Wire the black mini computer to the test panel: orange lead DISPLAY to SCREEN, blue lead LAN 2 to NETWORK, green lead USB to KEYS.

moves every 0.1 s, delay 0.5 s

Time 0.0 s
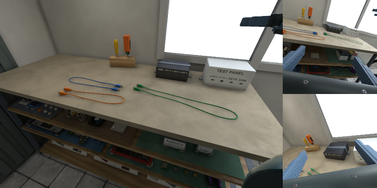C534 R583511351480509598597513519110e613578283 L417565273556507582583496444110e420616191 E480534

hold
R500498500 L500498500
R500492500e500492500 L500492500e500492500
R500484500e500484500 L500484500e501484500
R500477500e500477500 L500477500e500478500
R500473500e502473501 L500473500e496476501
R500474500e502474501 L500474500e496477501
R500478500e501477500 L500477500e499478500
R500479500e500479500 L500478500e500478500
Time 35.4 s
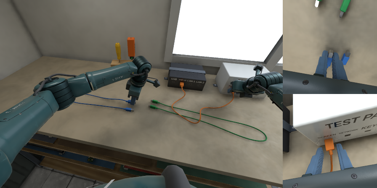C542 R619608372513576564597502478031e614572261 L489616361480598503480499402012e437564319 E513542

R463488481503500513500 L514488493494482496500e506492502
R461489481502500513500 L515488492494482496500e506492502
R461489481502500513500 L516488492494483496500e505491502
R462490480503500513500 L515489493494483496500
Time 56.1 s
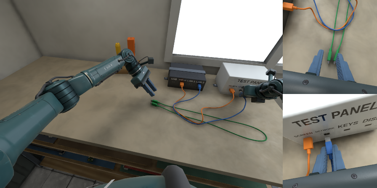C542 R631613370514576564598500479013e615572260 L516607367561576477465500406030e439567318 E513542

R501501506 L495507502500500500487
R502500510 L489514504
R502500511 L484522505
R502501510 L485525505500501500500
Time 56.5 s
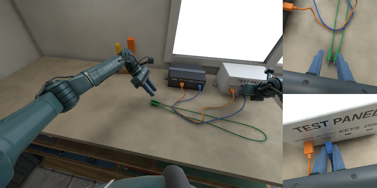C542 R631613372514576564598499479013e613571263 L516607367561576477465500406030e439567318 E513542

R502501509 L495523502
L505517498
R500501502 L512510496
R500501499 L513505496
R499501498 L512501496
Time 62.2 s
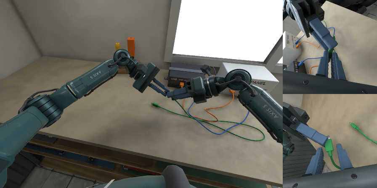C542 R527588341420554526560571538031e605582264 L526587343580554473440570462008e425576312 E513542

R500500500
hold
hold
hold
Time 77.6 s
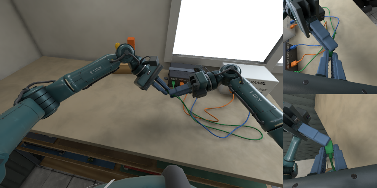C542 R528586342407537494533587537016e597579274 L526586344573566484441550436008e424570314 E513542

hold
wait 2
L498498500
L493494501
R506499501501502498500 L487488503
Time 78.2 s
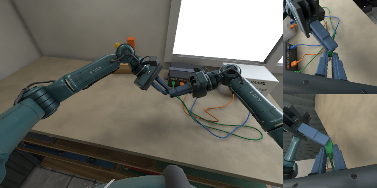C542 R528586342407537494533587538016e597579274 L526586344573566484441550436019e424570314 E513542

R515498502501504495500 L483484504
R529497504502507492500 L480481504500500500511
R540497506503509490500 L479479504
R548497506504511488500 L480478504
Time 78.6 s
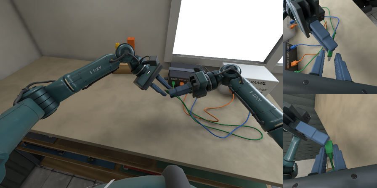C542 R528586342407537494533587538016e597579274 L525585344573566484441550436023e423569314 E513542

R552497507505512487500 L482477504
R553499507505513486500 L483477504
R554500507504513486500 L485479503
R554501506504512486500 L489483502
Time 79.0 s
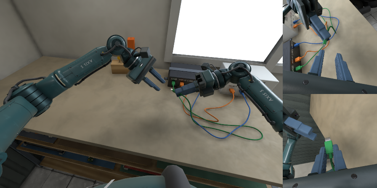C542 R538585344412546504545582536016e604576270 L517578346573566485441550436034e418566314 E513542

R554502507505512486500 L493487502
R554505507505512486500 L496492501
R554507506504513486500
R554509506504513486500
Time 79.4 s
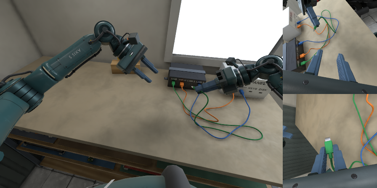C542 R560584346425562523566569531016e614570262 L510568347573566484441550436034e414562314 E513542

R554511506504513486500 L500500500
R553514505505512487500
R553517505505512486500
R552520505505513486500
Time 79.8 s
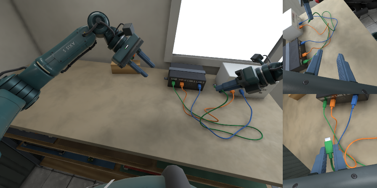C542 R583586349444573539583552522016e621565255 L508565348573566484441550436034e414560314 E513542

R550522506504513486500
R549524506504513486500
R549524507505512486500
R546524509505512487500
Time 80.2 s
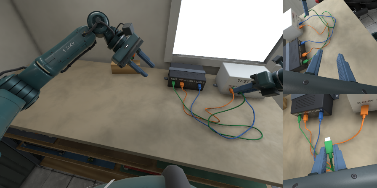C542 R606591351467579552594534508016e624563249 L508565348573566484441550436034e414560314 E513542

R542523512504512488500
R531521517503509490500
R519518520502506493500
R509514520502503496500
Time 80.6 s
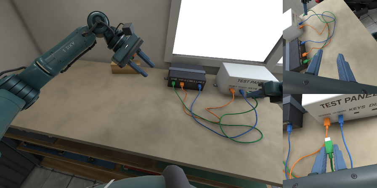C542 R626601354493579561599514492016e625564246 L508565348573566484441550436034e414560314 E513542

R504510517
R502506511
R500502505
hold
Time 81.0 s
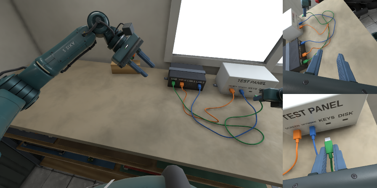C542 R640610360512576564598501480016e622567250 L508565348573566484441550436034e414560314 E513542

hold
hold
hold
R501501505500501500500
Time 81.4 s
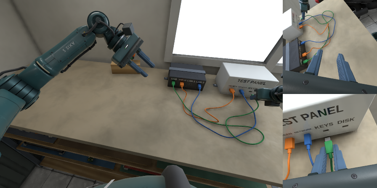C542 R642613364514575564598500479016e619568255 L508565348573566484441550436034e414560314 E513542

R501501509
R501501510
R502500508
R502500508
R502500508
R501500506
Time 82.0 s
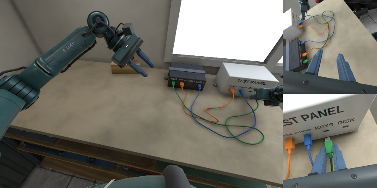C542 R642613366514575564598500478016e618568258 L508565348573566484441550436034e414560314 E513542

hold
hold
R501500505
R502500507
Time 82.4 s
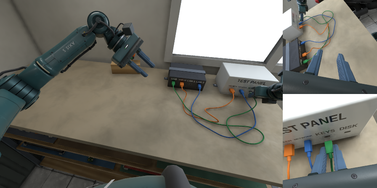C542 R642613369514575564598500478016e615568262 L508565348573566484441550436034e414560314 E513542

R502500509
R502500510
hold
hold
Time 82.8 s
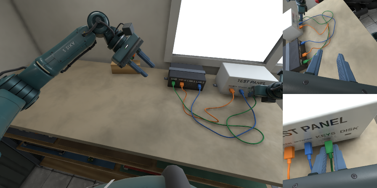C542 R643613370514576564598500478016e615568263 L508565348573566484441550436034e414560314 E513542

R501500503
R500500499
hold
R500500499
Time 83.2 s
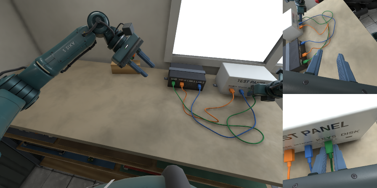C542 R643613372514576563598500478016e614567265 L508565348573566484441550436034e414560314 E513542

hold
hold
hold
R500500499500500500512
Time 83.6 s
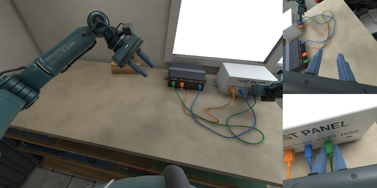C542 R643613371515575564597500478016e614567264 L508565348573566484441550436034e413560314 E513542

hold
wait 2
R499499499
R498492493
R497484486500500500512
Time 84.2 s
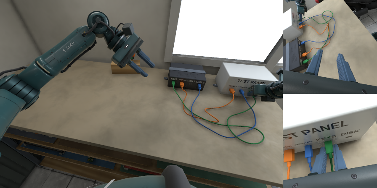C542 R643613371515575564597500478024e614568264 L508565348573566484441550436034e414560314 E513542

R496474478
R494469472
R493464469
R493463469
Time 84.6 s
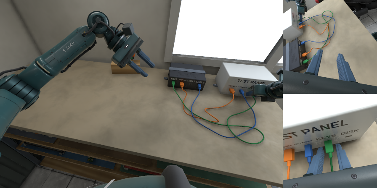C542 R643613371515575564597500478028e616567262 L508565348573566484441550436034e414560314 E513542

R493465471
R494471475
R495478481
R497484487
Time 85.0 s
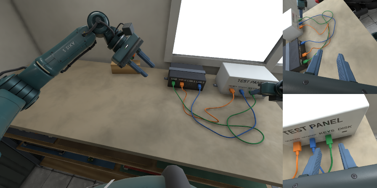C542 R641601361515575564597500478040e624564249 L508565348573566484441550436034e414560314 E513542

R498492493
hold
hold
hold
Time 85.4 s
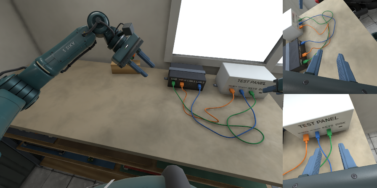C542 R638588349515575564597500478040e629559239 L508565348573566484441550436034e414560314 E513542

hold
hold
hold
hold
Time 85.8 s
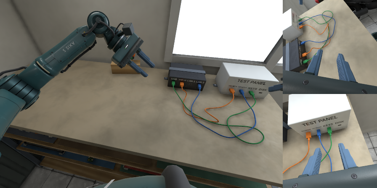C542 R637585347515575564598500478040e630558238 L508565348573566484441550436034e414560314 E513542

hold
hold
hold
hold
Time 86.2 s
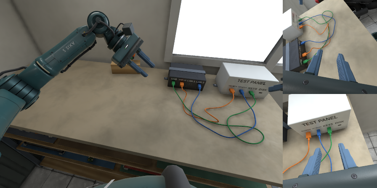C542 R637585347515575564598500478040e630558238 L508565348573566484441550436034e414560314 E513542

hold
hold
hold
hold
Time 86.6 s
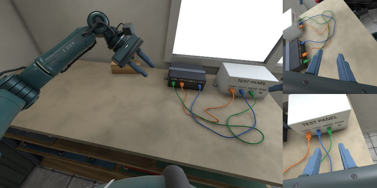C542 R637585347515575564598500478040e630558238 L508565348573566484441550436034e414560314 E513542

done
